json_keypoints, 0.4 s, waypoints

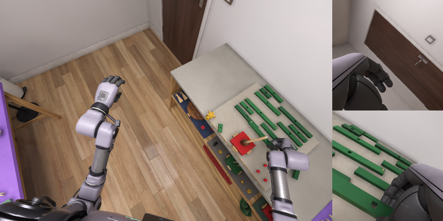R 448 -563 94, 10 10 -99, 71 -71 0, 20, tips 15 26 124, 22 62 125, 5 61 126, -12 43 56, -28 40 51. L 478 295 345, 69 8 -72, -73 12 -67, 42, tips 15 -18 124, 23 -76 125, 5 -75 125, -13 -76 122, -34 -76 109. Base. Head 13 69. Camera 214 13 882, 35 8 -93, 23 -97 0
{"right": {"points": [436.5, -574.5, 212.8, 434.1, -548.6, 94.0, 462.4, -576.8, 94.0], "thumb": [15.0, 26.3, 124.0], "index": [21.8, 61.6, 125.0], "middle": [5.0, 61.1, 125.7], "ring": [-11.8, 43.1, 55.7], "little": [-27.7, 39.9, 50.7]}, "left": {"points": [395.6, 285.4, 431.6, 455.2, 298.9, 323.7, 500.5, 291.2, 365.8], "thumb": [15.2, -18.2, 124.2], "index": [23.1, -75.6, 125.2], "middle": [5.0, -75.3, 125.1], "ring": [-13.4, -76.3, 121.8], "little": [-34.2, -76.5, 109.4]}, "base": [0.0, 0.0, 0.000], "head": [0.233, 1.200]}

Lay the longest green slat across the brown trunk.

{"right": {"points": [469.4, -542.8, 366.9, 473.1, -522.5, 248.0, 491.4, -540.0, 248.2], "thumb": [17.9, 55.9, 113.1], "index": [20.7, 47.6, 120.0], "middle": [5.0, 45.1, 118.4], "ring": [-11.6, 43.2, 55.7], "little": [-27.5, 40.0, 50.6]}, "left": {"points": [395.5, 285.3, 431.3, 455.1, 298.9, 323.5, 500.4, 291.1, 365.5], "thumb": [15.3, -18.0, 124.2], "index": [22.9, -75.2, 125.2], "middle": [5.0, -74.8, 125.3], "ring": [-13.7, -76.0, 121.7], "little": [-34.4, -76.3, 109.5]}}
